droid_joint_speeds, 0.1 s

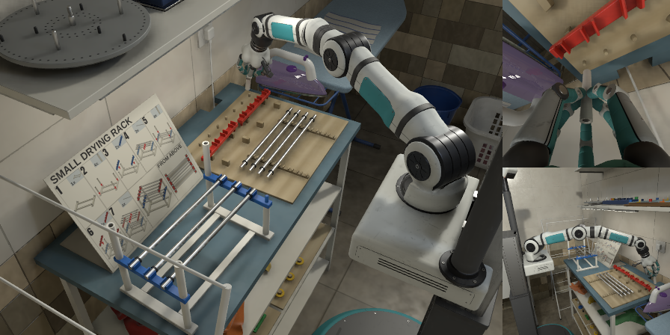R joints 30 70 38 0 46 -35, 798 -431 982, 37 -22 -90, 93 13 35, 12, tips 0 -14 146, 14 -4 146, 8 12 145, -8 11 145, -12 -5 146. Torso joints 746. Base. Camera -2 918 1921, 38 -64 -67, -86 -51 0

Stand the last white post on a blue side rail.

[-0.08, -0.58, 0.95, -0.05, -0.31, 0.07, 1.00, 0.000, 0.000, 0.000, 0.000, 0.000, 0.000, 0.000, 0.000, 0.000, 0.000, 0.000, 0.000, 0.000, 0.000, 0.000, 0.000, 0.000, 0.000, 0.00]
